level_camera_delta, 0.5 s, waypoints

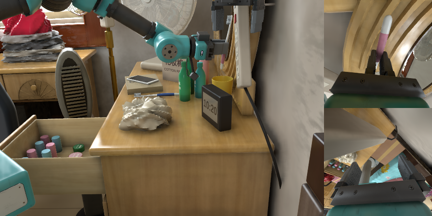R 181 90 757, 0 100 0, 73 0 -68, 94. L 195 183 987, 99 7 15, -13 -24 96, 13. Camera 1115, -2 37 93, 100 5 0

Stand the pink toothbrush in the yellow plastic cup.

R500500500 L500530503497497499487
